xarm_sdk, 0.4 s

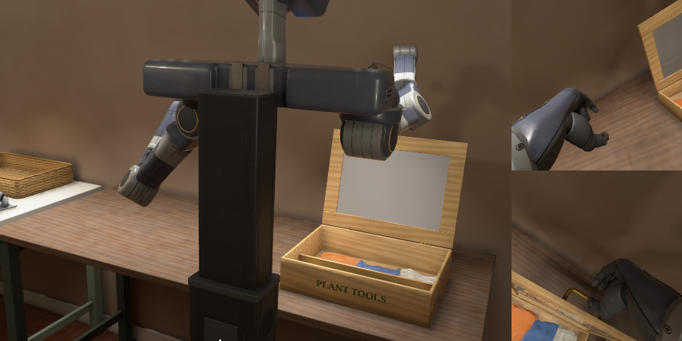R 702 -139 1251, -24 0 -97, 97 -2 -24, 23, tips 15 28 124, 21 66 125, 4 66 126, -13 66 122, -28 68 109. L 424 326 1177, 17 -17 -97, -98 1 -18, 27, tips 15 -18 124, 15 -77 125, 7 -44 75, -10 -40 66, -21 -39 60. Base. Camera -1013 -499 1538, 86 44 -25, 46 -89 2
right.set_servo_cartesian([701.8, -139.1, 1250.8, -165.9, 0.1, 89.1])
right.set_gripper_position(203)
right.move_thumb(15.1, 27.8, 123.9)
right.move_index(20.8, 65.5, 125.5)
right.move_middle(3.8, 65.8, 125.6)
right.move_ring(-12.8, 66.1, 121.8)
right.move_little(-27.5, 68.4, 109.5)
left.set_servo_cartesian([424.3, 326.4, 1176.8, -169.7, -9.8, -92.2])
left.set_gripper_position(243)
left.move_thumb(15.5, -17.7, 124.4)
left.move_index(14.8, -76.7, 125.0)
left.move_middle(6.6, -43.5, 74.6)
left.move_ring(-9.9, -40.0, 66.0)
left.move_little(-21.5, -39.0, 59.7)
base.move(0.0, 0.0, 0.0)

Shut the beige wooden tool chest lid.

right.set_servo_cartesian([700.7, -139.5, 1247.0, -165.4, 0.0, 89.0])
right.set_gripper_position(143)
right.move_thumb(15.1, 33.8, 122.9)
right.move_index(20.9, 61.5, 124.5)
right.move_middle(3.8, 62.8, 124.6)
right.move_ring(-12.7, 65.1, 121.8)
right.move_little(-27.5, 67.4, 109.4)
left.set_gripper_position(246)
left.move_thumb(15.4, -17.8, 124.4)
left.move_index(14.7, -77.1, 125.1)
left.move_middle(6.6, -43.5, 74.7)
left.move_ring(-10.0, -39.9, 66.0)
left.move_little(-21.3, -39.4, 59.9)
base.move(-0.1, -0.2, 0.0)
